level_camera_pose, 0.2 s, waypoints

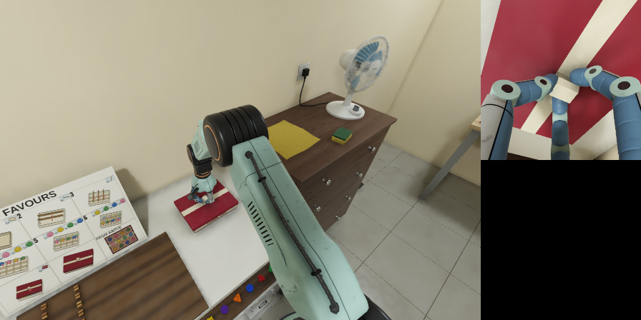R -141 721 588, -2 100 1, -61 -2 79, 15, tips 0 -10 145, 18 9 145, -15 7 145. Base. Camera 779, 0 65 76, 100 0 0
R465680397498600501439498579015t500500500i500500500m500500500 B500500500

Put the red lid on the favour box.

R465680397498600501439498579019t500497500i503502500m497501500
